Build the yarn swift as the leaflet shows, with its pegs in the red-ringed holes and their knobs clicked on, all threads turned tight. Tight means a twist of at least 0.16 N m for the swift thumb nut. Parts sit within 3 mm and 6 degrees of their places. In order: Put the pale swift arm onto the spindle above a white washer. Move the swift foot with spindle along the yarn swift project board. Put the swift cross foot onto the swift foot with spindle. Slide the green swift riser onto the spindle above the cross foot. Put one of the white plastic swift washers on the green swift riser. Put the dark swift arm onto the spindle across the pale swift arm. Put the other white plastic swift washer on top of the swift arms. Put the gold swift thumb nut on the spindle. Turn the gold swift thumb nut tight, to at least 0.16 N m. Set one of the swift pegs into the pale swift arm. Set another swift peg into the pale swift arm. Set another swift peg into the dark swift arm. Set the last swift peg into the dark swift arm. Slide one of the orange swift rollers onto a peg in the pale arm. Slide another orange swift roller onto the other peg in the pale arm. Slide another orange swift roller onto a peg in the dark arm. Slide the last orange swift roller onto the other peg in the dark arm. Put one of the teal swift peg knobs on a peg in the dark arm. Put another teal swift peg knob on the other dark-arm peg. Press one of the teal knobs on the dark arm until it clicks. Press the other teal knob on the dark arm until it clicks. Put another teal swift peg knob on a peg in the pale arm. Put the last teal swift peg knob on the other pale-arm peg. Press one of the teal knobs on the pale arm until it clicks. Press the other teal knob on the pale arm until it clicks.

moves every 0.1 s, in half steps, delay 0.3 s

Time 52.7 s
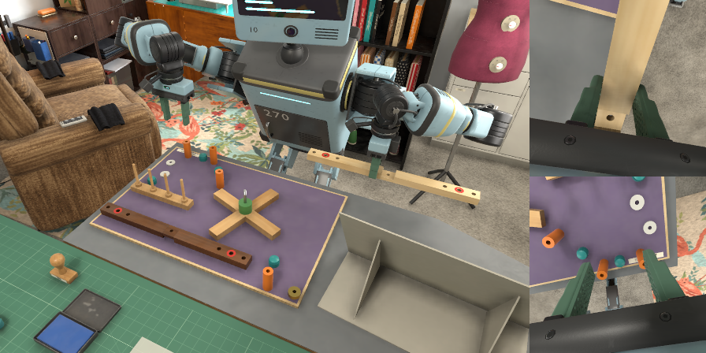C539 R435657506500600499409500542055e396616571 L580672467501600500541500591034e652640478

R475612524
R488592512
R495558505
R498526502
hold
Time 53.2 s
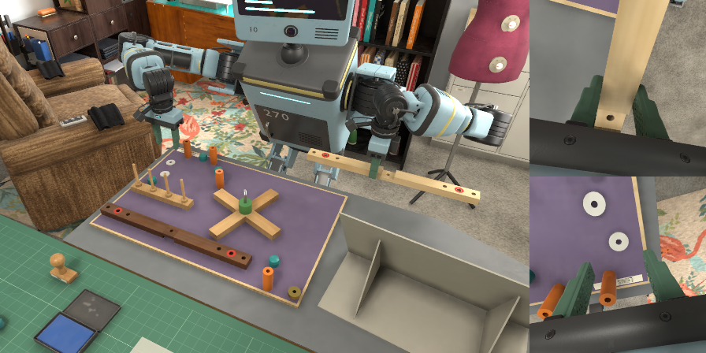C539 R426686515500600500409500542055e391632583 L580672467501600500541500591034e652641478

hold
R502522500500500498492
R502546498
R502552498
R500542500
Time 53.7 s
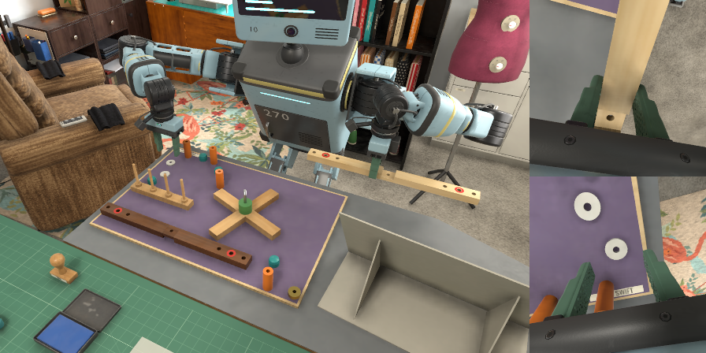C539 R426691515500600500409500542051e390634584 L580672467501600500541500591034e652641478

R500524500
R500508500
hold
hold
R500500500500500500460
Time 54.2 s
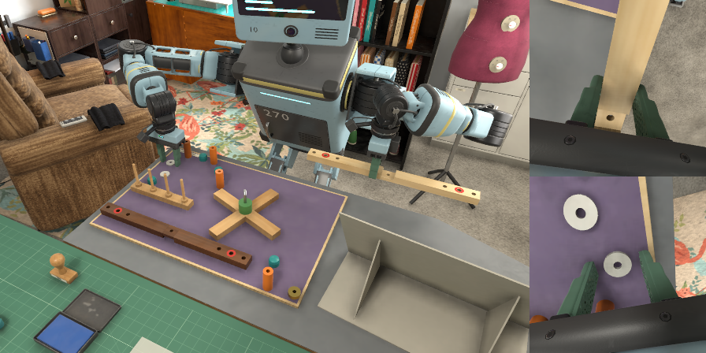C539 R426700515500600500409500542047e390637583 L580672467501600500541500591034e652641477

R500500500500498500460
R500500500500498500460
R500500500500500500500
hold
hold
R504486497
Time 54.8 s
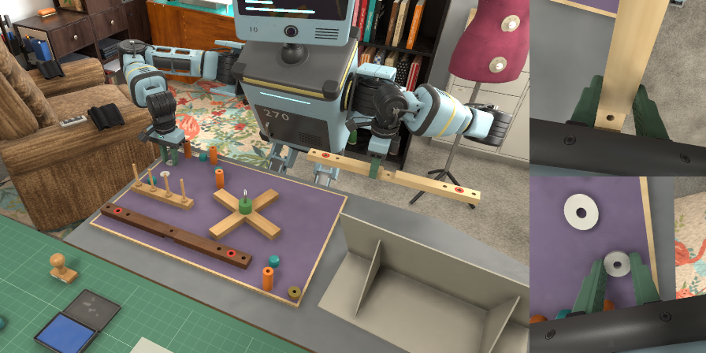C539 R426700515500600500409500542027e390637583 L580672467501600500541500591034e652641478

R509460493e503478491
R526436474e507464465
R553424447e515448425
R576426428e525442397
R586432418e537440387
R590444417e547448387
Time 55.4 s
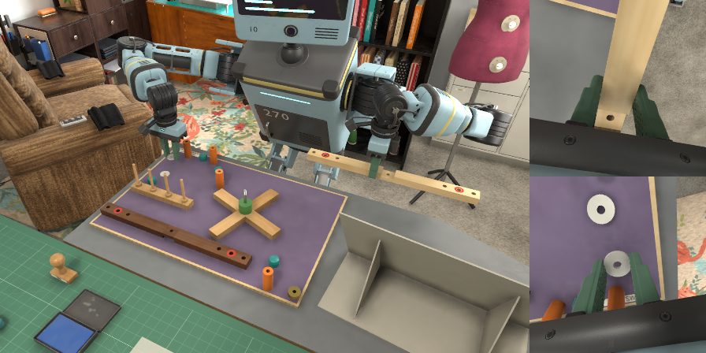C539 R434686507500600500409500542027e391630575 L580672467501600500541500591034e652641477

R592448415e558452390
R592454415e566462393
R594458413e574466400
R593462411498500500500e582472404
R595464408e591478409
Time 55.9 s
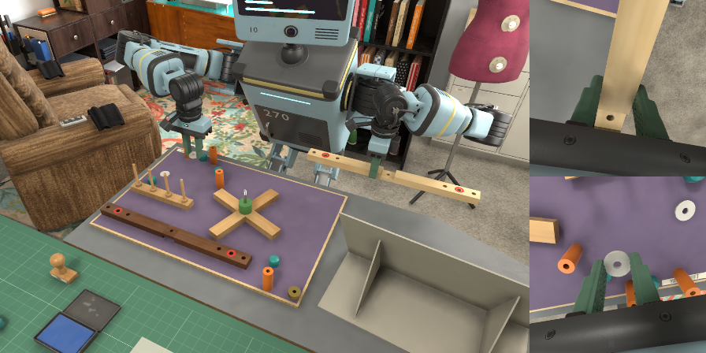C539 R456673487500600501409500542027e405616544 L580672467501600500541500591034e652641477

R597470410e598486414
R595476410e605492421
R584490418
R563506438
R537512462 L500498500
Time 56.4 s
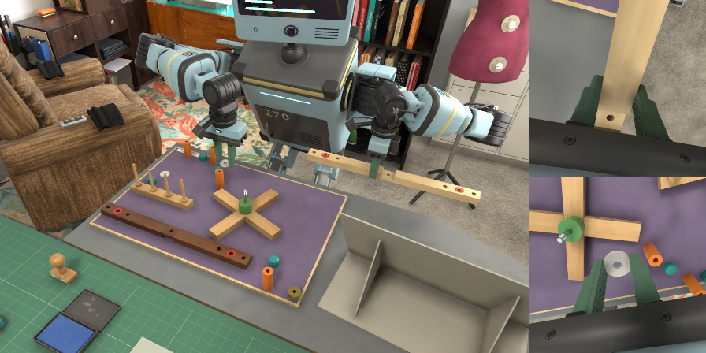C539 R482664463500600501409500542027e431611520 L580672467501600500541500591034e652640477

R512510484
hold
hold
hold
hold
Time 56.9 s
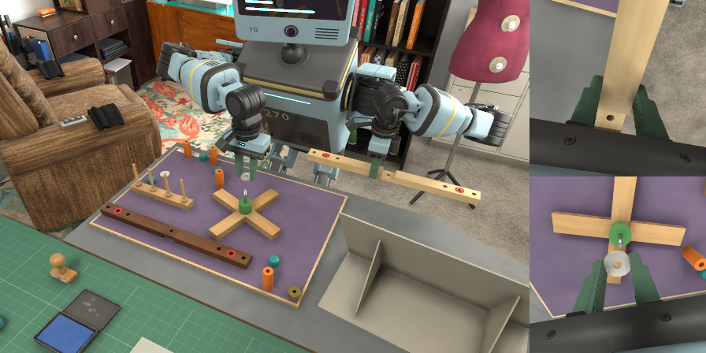C539 R491665454500600500409500542027e442613513 L580672467501600500541500591034e652641478

R498514500491500497500
R496530501485500494500
R494538503485500492500
R496536503487500494500
R498532500
R500524500
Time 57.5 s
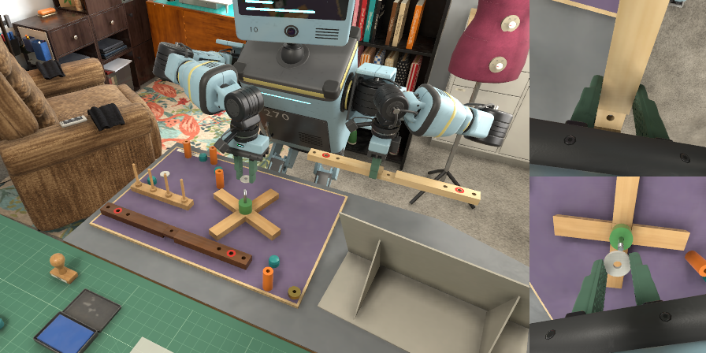C539 R490669454502600493409505542027e436615515 L580672467501600500541500591034e652641478

R500516498
R502510498
R500506502
R501504504
R498504502
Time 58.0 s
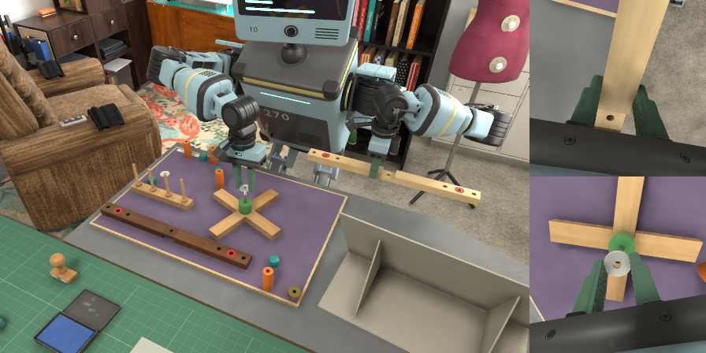C539 R490676454504599489409509542027e434617515 L580672467501600500541500591034e652641478

R496504499
R498506498
R500508500
R500510502
R501514504
